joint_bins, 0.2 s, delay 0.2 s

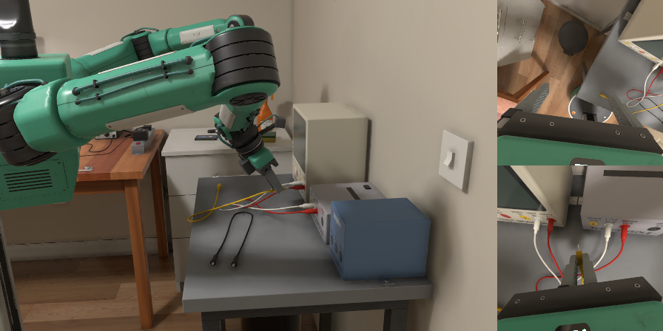R joints 108 33 -120 117 -119 63 -87, 598 -123 79, 51 1 -86, 1 -100 0, 10. L joints 107 42 -93 88 -78 99 -134, 639 254 252, 0 0 -100, 0 -100 0, 110. Torso joints 551. Base. Camera 190 -1093 470, 31 90 -30, 94 -33 -2

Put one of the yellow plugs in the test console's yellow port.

123 123 129 121 129 136 144 0 128 128 128 128 128 128 128 255 127 128 128 128
